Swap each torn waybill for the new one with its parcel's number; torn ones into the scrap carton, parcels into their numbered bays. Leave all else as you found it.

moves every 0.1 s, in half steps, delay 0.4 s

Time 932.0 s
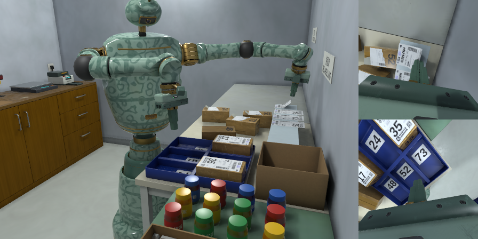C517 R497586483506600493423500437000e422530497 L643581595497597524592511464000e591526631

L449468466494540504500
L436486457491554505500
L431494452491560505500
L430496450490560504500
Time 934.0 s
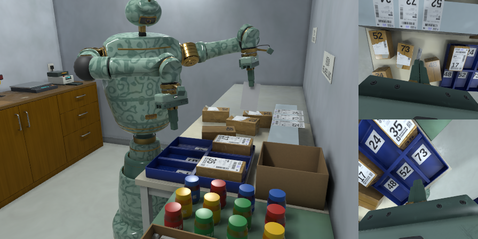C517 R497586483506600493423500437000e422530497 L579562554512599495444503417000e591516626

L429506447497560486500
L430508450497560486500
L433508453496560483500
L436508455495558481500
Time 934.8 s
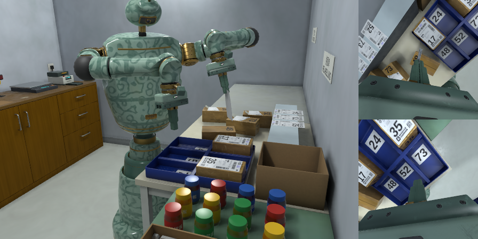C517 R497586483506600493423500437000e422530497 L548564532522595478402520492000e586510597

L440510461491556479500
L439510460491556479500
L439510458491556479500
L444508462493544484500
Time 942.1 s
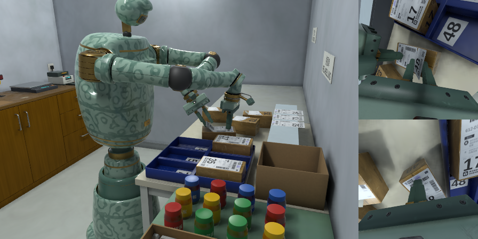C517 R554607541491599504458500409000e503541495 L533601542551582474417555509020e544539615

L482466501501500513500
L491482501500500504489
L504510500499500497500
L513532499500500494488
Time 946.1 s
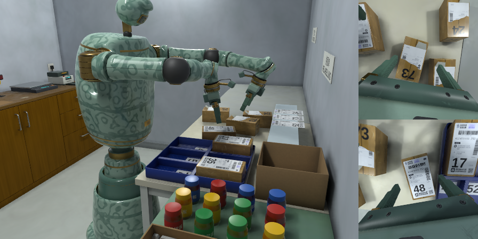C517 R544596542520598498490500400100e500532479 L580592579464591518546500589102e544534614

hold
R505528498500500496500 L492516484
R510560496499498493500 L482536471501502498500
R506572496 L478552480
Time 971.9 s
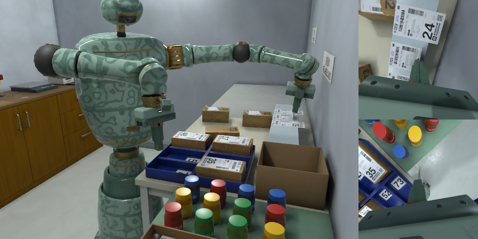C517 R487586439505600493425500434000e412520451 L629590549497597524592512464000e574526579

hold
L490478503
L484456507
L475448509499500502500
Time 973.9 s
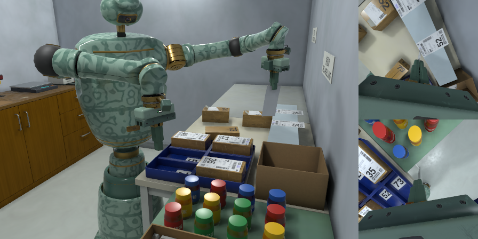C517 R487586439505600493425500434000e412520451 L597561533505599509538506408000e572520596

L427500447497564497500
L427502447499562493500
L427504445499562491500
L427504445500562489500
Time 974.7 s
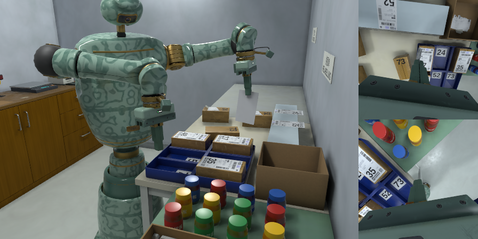C517 R487586439505600493425500434000e412520451 L565562510512599496446503416000e573518585

L432506449498560484500
L435508452497560481500e485494440
L437506453497560481500e486498445
L440506456495558481500e485510446
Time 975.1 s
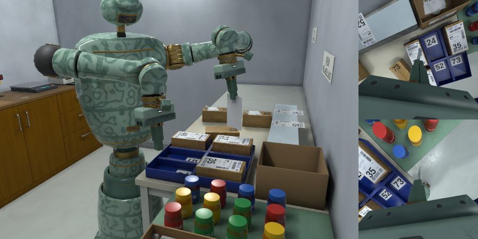C517 R487586439505600493425500434000e412520451 L550563498518598489414510449000e572516571

L442510457494558478500
L444510458494558478500
L443510460494558478500
L444510458492558477500
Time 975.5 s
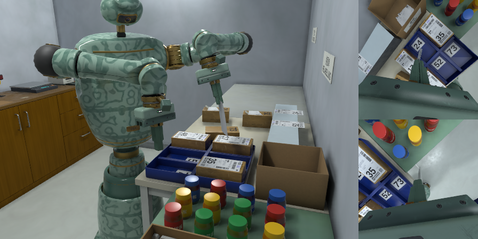C517 R487586439505600493425500434000e412520451 L535564488524595478403522492000e569515557

L444510458492556477500
L441510459492556477500
L440510461494554478500
L451510467495536485500
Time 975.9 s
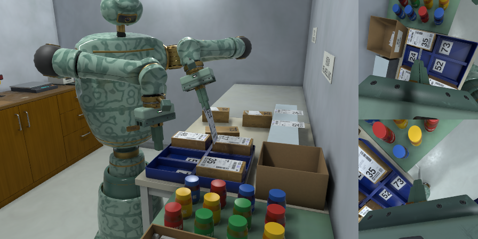C517 R487586439505600493425500434000e412520451 L523567478526589462414539533000e566519546

L463508474498516495500
L478504485
L488502493498502499500
hold
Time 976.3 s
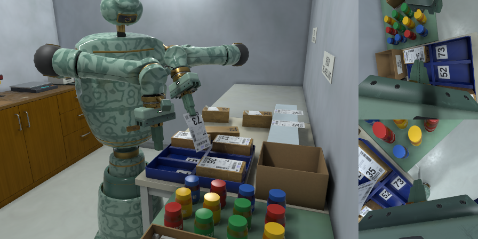C517 R487586439505600493425500434000e412520451 L510569469522583448441553560000e561525537

hold
hold
hold
hold
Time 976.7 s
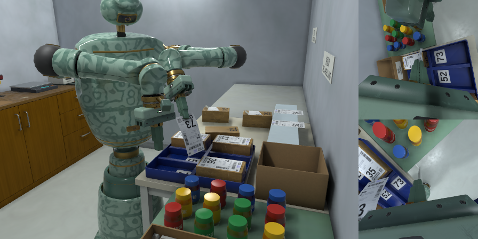C517 R487586439505600493425500434000e412520451 L506570466520582446444555562000e558527532

B500500506
B500499517
B499498529
B499497540
B499497550
B498496558
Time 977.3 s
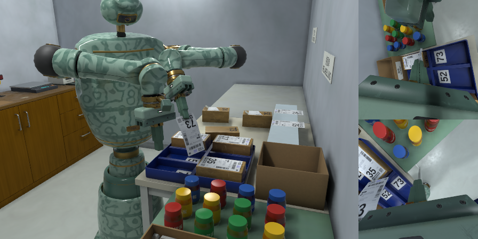C517 R487586439506600494425500434000e413520451 L506570467521582446444555562000e558527533

B498495566
B499495571
B499495575
B498495577
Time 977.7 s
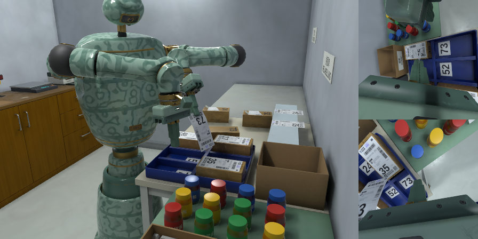C517 R501586446506600494433500426000e426520449 L517570476527582449437555555000e560527547

B498495576
B498495574
B498496570
B499496564
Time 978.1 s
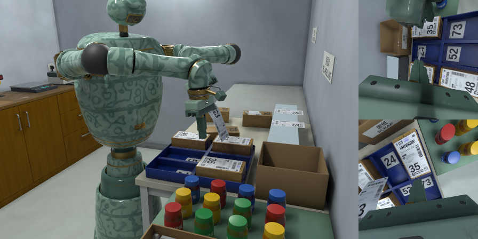C517 R524586463507600496451500413000e449520450 L533570495537582456427555540000e560527574

B499496556
B499497548
L498498499 B499498538
B499498527
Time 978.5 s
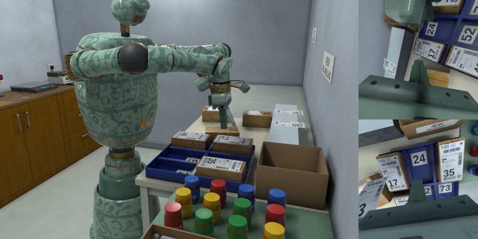C517 R543586486508600497472500404000e474520457 L545570520546582465420555523000e553527603

B499499515
hold
hold
hold
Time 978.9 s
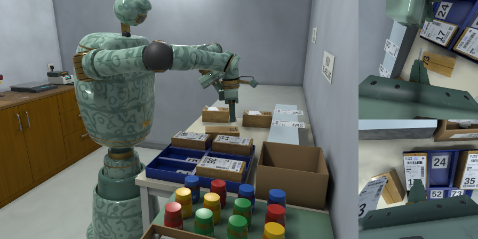C517 R553586504508600499486500401000e489520464 L550570537551582473417555510000e545527620

hold
L500510500
L501520498
L502524496
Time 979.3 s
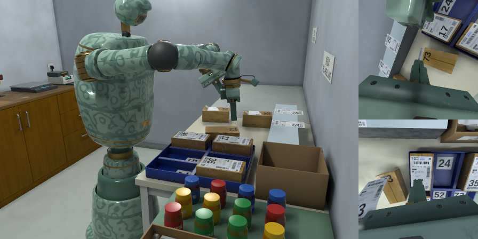C517 R554586507508600499489500401000e491520465 L550570540551582474417555508000e544527623

L500522496
L499514497
hold
hold
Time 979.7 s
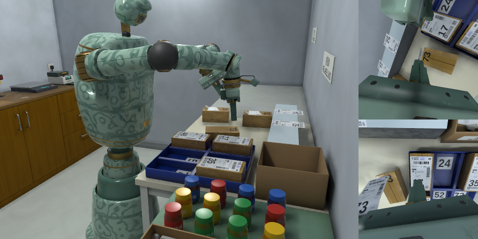C517 R554586507508600499489500401000e491520465 L550573539551582474417555508000e544528623

hold
hold
L504514502500498500500
L502528501
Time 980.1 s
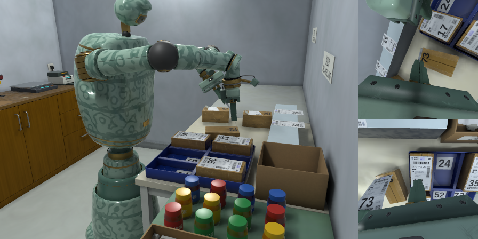C517 R554586507508600499489500401000e491520465 L550576539551582474417555508000e544531622

L486532503
L467528502
L460528503
R500502506499502502500 L462532504
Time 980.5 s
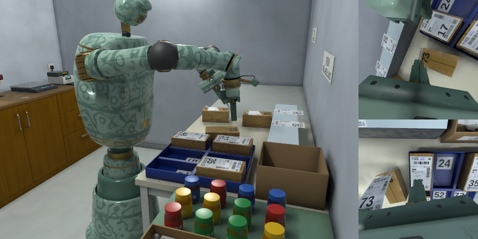C517 R554586507509600499489500401000e491520465 L551577539551582474417555508000e544531622

R507518542503518510500 L466536504
R515536580505532519500 L471540501
R518544598506538522500 L477542504
R518548600505536519500 L481542503
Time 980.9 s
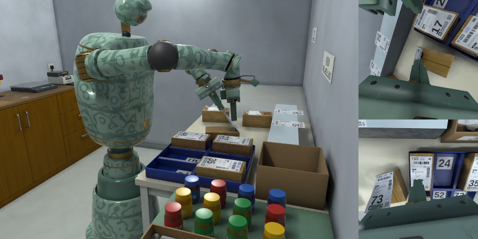C517 R554586507508600499489500401000e491520465 L545584539552582475417555507000e544535621

R509554594504524512500 L485542500
R502560585502512505500 L491538501
R500558554501504503500 L496522500
R498548525 L497506501500500500520
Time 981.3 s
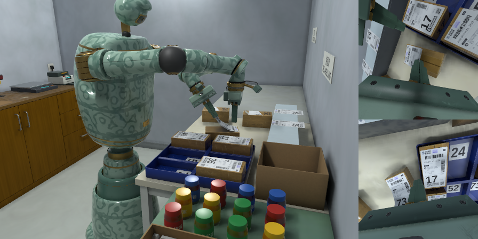C517 R557593521496600502469500405000e498525482 L539593540551582475417555507000e543541618

R500526506
R501516503
hold
hold
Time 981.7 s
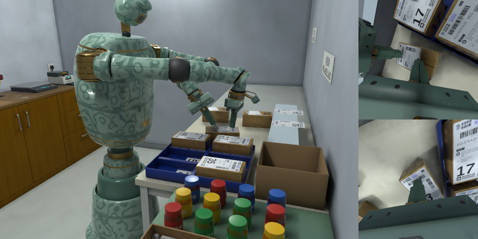C517 R558605538490599504458499409000e501536502 L537600540552581474417555507000e542546618

hold
L500496500499500502500
L491480501500500511500
L480464502501500518500
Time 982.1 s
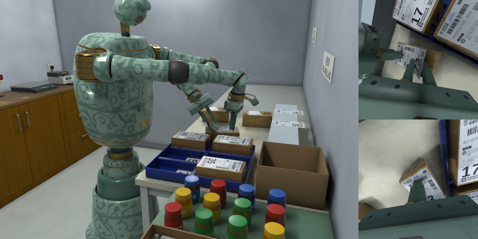C517 R558606539490599504458499409000e501537503 L537600540552582475417555507020e542546618

L482466501501500513500
L491484501500500504489
L504510500501500498500
L515530500500500494492
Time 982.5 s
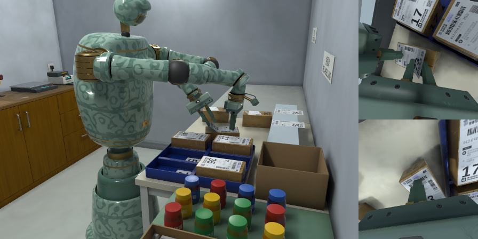C517 R558606539490599504458499409000e501537503 L536598540549583474415552507020e542545618

L526538500
L530536499499500497500
L526532500
L513528501
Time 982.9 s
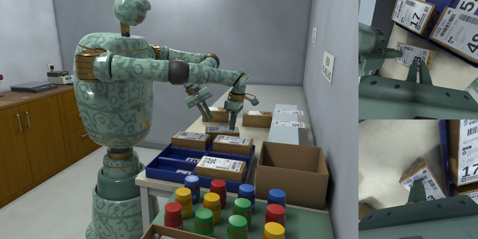C517 R558606539490599504458499409000e501537504 L533595540545586475413548508008e543542618

L487516501
L468502504
L476480512
R499514502 L501458524
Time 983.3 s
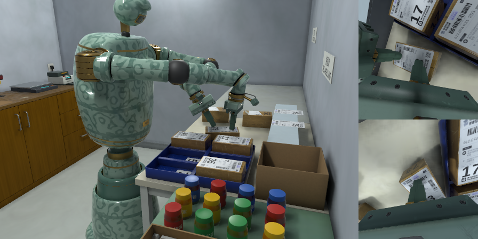C517 R558606539490599504458499409000e501537504 L538603540547585475414550507000e542547620

R499504502e500492496 L531464551501500503500
R497494501501498498500 L550484579
R481492503500486496500 L556492592501502503500
R464492503499474493500 L550492594502506505510
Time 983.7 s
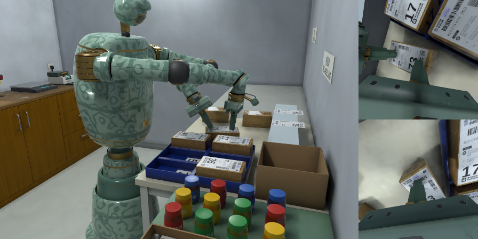C517 R558606539490599504458499409000e501537504 L535602541548584475414551507000e542548619

R456496502497470492500 L535486590511520509508
R458500502497470492500 L522484584522536515506
R471510501500478496500 L512482576529546518500
R489516500500486500500 L506482569530548521508
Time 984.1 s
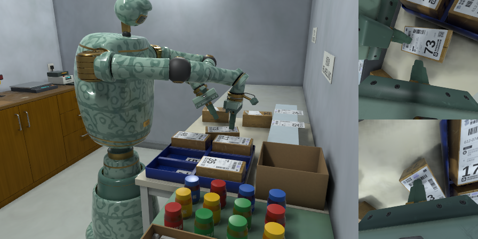C517 R557606540492600503462500407000e502534500 L544598556546585475413549508000e540543639

R498500499500486500500 L503482568528550520500
R498484499501484498540 L502484570526552521512
R498468499499490487540 L502488570523554522500
R496460498497498475540e494454472 L501490567521556524515
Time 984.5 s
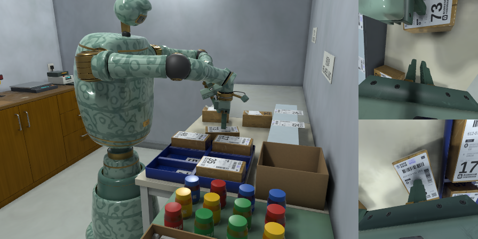C517 R549606540497600500482500402000e501531491 L550594575531592478414537535012e531536659

R496460500497500471540e491448470 L500494569516556524500
R497464501499500471540 L502498570510556523517
R497478501499500482531 L503504568505556526500
L503508568502556527519
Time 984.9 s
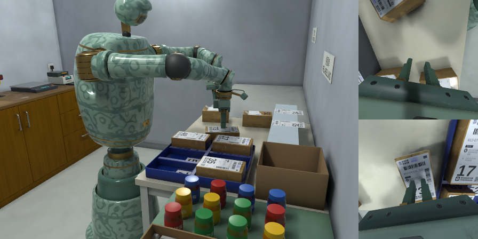C517 R549603540501600500492500400031e500529488 L551591590509599488431515571032e526532666

L503510568499556528500
R500500500 L501510567497554529519
L500510563498550527500
L502508555499544523500
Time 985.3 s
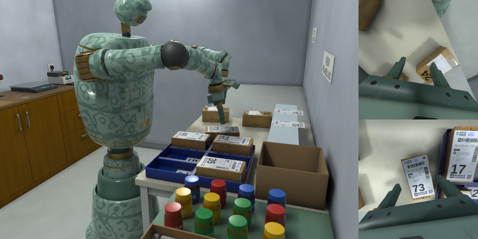C517 R548596540521598498492500400100e498520483 L551590605488599496466499594064e523531670

L502506538500530517500
L501502520499514508500
L500500506499506502500
hold
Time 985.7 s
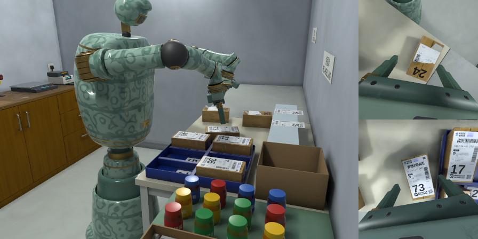C517 R548596540521598498492500400100e498520483 L552592619467594503506499600102e522533671

hold
R504528500500500496500 L485532505502502501500
R507556499500500494500 L473566508502504501500
R504568500500498496500 L477582508500504500500
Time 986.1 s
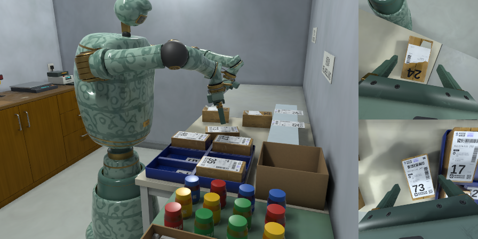C517 R548596540521598498492500400100e498520483 L553593625460591508521501598102e523534670

R500562500 L490578504
R498540499501500498500 L497550501
R498518499 L500520500
hold
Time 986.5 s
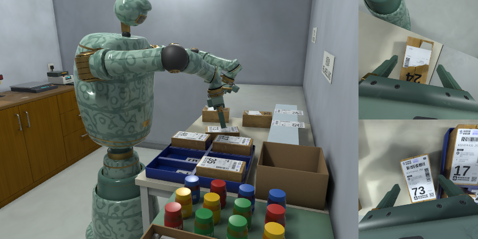C517 R549602540523597498492500400100e499524483 L550600626460591509523500597102e522536671

L498500499
R500498500500500500479 L498500499501500498475
hold
hold
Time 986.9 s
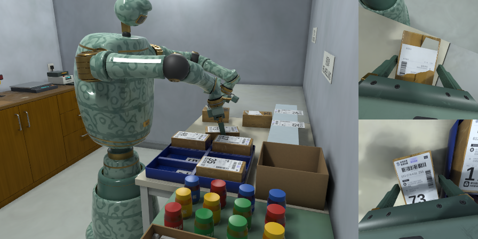C517 R549612540524597498492500400100e499531484 L549612626460591509524500597102e522541670

R498498499500500500495
hold
L500498500500500500493
R500492500 L500494500500500500504e503490499
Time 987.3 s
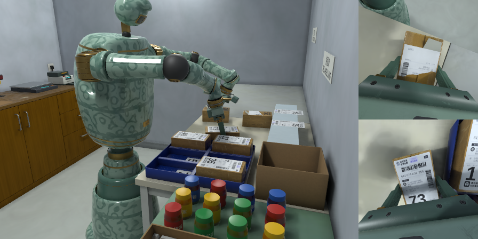C517 R549612540524597498492500400083e499531484 L549612626461591510524500597082e522541670

R499460502 L498472499
R496424498 L498450499
R490408492e491432485 L498460499
R483412484500502500500
R466440462500506500500
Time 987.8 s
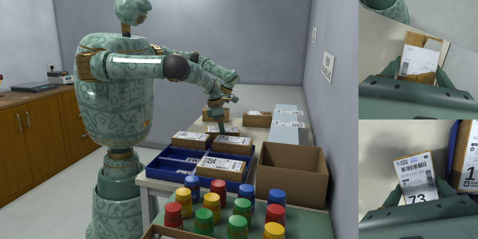C517 R549611540524597498492500400082e499530484 L549612626460591509524500597081e522540670

R445468439500510500500
R433486425500512500500 L498496499
R430494422499512502500
R429500424499512502500
